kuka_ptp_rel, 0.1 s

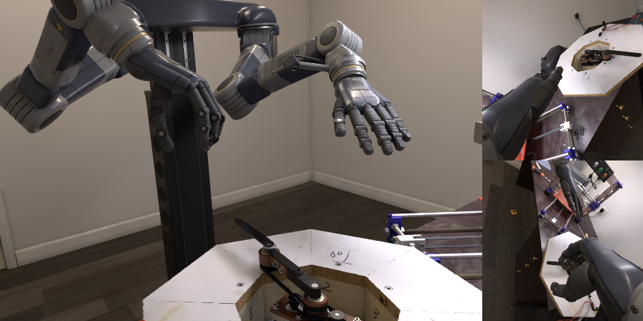R joints 52 74 -55 74 87 -88 -40, 560 -286 249, 3 -1 -100, 57 82 1, 41, tips 15 19 124, 21 75 125, 4 75 125, -12 76 122, -27 78 109. L joints -46 68 58 68 -26 -74 -39, 647 -21 193, 11 -8 -99, -86 50 -13, 28, tips 55 -104 74, 26 -140 101, 4 -153 102, -18 -145 97, -40 -121 87. Torso joints 534. Camera 1065 -521 355, -81 53 -25, 56 83 -6

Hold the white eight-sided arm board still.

R: PTP_REL {A1 -2.97, A2 0.54, A3 0.11, A4 -4.69, A5 1.00, A6 -0.50, A7 -5.26}
R: GRIP(41.4)
L: PTP_REL {A1 1.16, A2 -0.80, A3 0.42, A4 -2.33, A5 2.58, A6 1.61, A7 -2.48}
L: GRIP(27.6)
